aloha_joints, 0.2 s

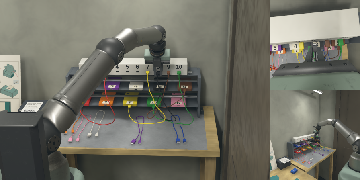R joints 33 57 14 46 -1 57 -27, 749 -323 235, 41 0 -91, 0 -100 0, 15. Torso joints 587. Camera -1126 -412 978, 91 9 -40, 9 -100 -3
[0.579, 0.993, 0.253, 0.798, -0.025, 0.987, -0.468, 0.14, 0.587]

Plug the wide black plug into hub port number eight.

[0.577, 0.998, 0.252, 0.790, -0.026, 0.989, -0.467, 0.00, 0.587]
